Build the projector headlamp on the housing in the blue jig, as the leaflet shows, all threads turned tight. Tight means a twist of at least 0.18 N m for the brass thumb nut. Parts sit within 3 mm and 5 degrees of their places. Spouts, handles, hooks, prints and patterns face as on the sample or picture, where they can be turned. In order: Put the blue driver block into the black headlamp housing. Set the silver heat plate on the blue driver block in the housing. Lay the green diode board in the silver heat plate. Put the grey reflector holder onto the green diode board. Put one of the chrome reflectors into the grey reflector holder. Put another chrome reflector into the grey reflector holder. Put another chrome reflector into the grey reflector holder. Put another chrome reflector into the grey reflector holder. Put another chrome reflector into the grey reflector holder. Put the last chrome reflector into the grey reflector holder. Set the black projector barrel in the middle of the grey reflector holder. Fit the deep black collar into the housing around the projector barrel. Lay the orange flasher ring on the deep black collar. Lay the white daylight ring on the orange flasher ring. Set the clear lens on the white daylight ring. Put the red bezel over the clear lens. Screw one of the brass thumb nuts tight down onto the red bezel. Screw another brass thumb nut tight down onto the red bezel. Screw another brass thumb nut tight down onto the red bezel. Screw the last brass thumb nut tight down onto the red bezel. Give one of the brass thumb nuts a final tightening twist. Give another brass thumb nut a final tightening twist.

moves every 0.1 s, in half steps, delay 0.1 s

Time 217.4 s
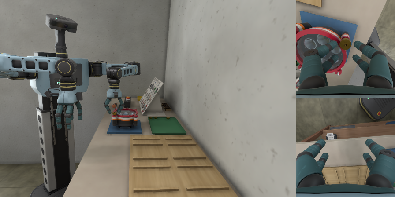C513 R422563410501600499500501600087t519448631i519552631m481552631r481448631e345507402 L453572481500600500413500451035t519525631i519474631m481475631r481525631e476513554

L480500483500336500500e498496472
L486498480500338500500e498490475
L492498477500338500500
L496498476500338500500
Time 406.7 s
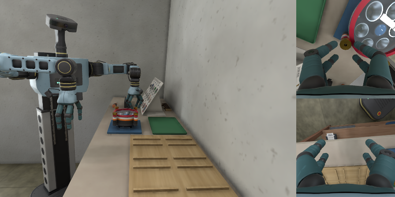C513 R422563410501600499500501600087t519448631i519552631m481552631r481448631e345506402 L480573513500600501430500429034t518526631i519475631m481475631r481525631e468516588

L489498477499344499500
L495498477499342499500
L499498476500342500500e512494472
L506500477499342501500e510492476
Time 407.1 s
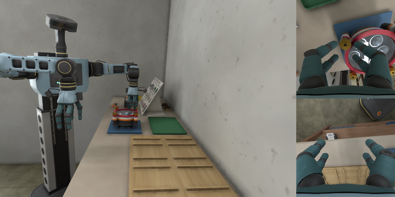C513 R422563410501600499500501600087t519448631i519552631m481552631r481448631e345506402 L479573510500600500497500400034t518526631i519475631m481475631r481525631e469516586

L510500479500344500500
L514498483499344499500
L517498486499344499500
L519498490499342499500
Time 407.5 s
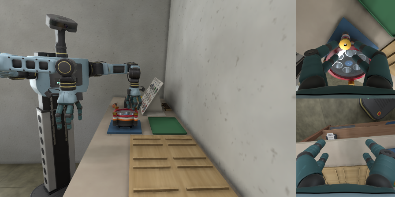C513 R422563410501600499500501600087t519448631i519552631m481552631r481448631e345506402 L480573507499600500574501432034t518526631i519475631m481475631r481525631e471515583

L521498496500342500500
L521498502500344500500e501496496
L521500505500354500500e501496496
L517500506500372500500t500496500i500504500m500505500r500496500e500496500
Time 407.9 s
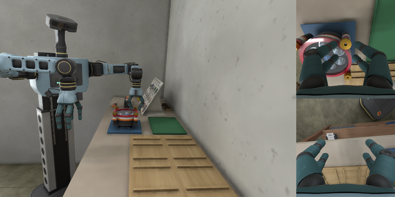C513 R422563410501600499500501600087t519448631i519552631m481552631r481448631e345506402 L484573506500600500599500512034t518526631i519475631m481475631r481525631e471516581

L510500507500412500500
L504498504i500504500m500505500r500496500
L500498503500480500500t500496500i500504500m500505500r500496500
Li500504500m500505500r500496500
